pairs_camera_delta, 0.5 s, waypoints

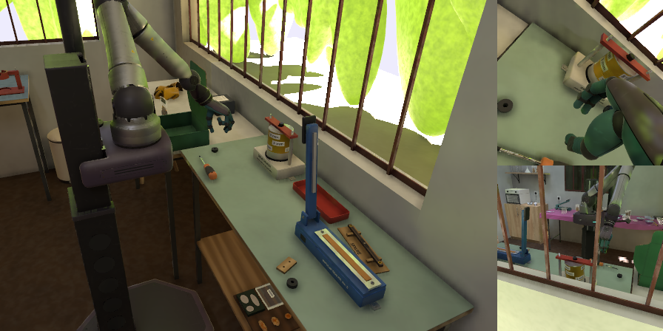R -117 -144 1540, -5 88 47, 95 -11 29, 40, tips 15 20 124, 24 74 125, 6 74 126, -10 40 67, -22 39 60. Base. Camera 803, 3 -87 -50

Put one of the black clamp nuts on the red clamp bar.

position x=-31 y=+42 z=+130 rotation rx=+1.4 ry=+1.8 rz=+0.1 grip=+1 thumb thumb_x=+0 thumb_y=+0 thumb_z=+0 index index_x=+0 index_y=-1 index_z=+0 middle middle_x=+0 middle_y=+0 middle_z=+0 ring ring_x=+0 ring_y=+0 ring_z=-1 little little_x=+0 little_y=+0 little_z=+0 | base forward=+0 left=+0 turn_left=+0.0
